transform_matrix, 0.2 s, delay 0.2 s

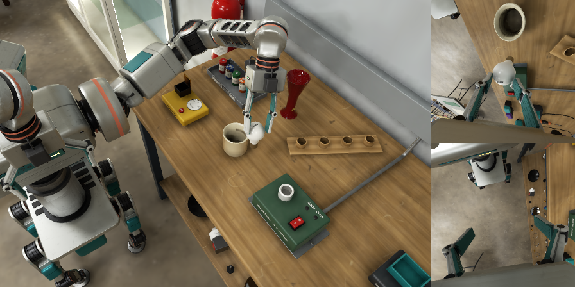R 411 82 344, 0 0 -100, 0 100 0, 144. L 471 616 228, 31 -30 -90, 39 91 -17, 55. Camera 923 156 994, -49 34 -80, 56 83 0
right matrix: -1.000 0.000 0.002 0.411 0.000 1.000 0.000 0.082 -0.002 0.000 -1.000 0.344; gripper: 0.144
left matrix: -0.869 0.386 0.310 0.471 0.297 0.908 -0.297 0.616 -0.396 -0.166 -0.903 0.228; gripper: 0.055

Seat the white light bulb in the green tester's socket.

right matrix: -1.000 0.000 0.000 0.411 0.000 1.000 0.000 0.082 0.000 0.000 -1.000 0.344
left matrix: -0.895 0.265 0.358 0.569 0.172 0.947 -0.270 0.615 -0.411 -0.180 -0.894 0.229; gripper: 0.043
